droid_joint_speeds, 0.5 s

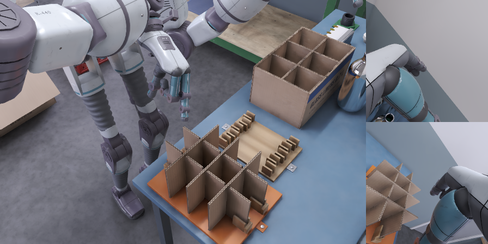R joints 100 27 -120 143 34 -115 117, 428 -89 1002, 15 -35 -92, 98 -7 19, 85, tips 22 -14 152, 21 128 153, 8 55 92. L joints 22 -3 28 133 0 -67 63, 627 442 1160, 89 -21 -40, -26 -96 -9, 119, tips 21 14 152, 30 -130 154, 6 -130 154. Torso joints 551. Camera 930 -455 1603, -52 43 -74, 67 74 -5

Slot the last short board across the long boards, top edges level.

done
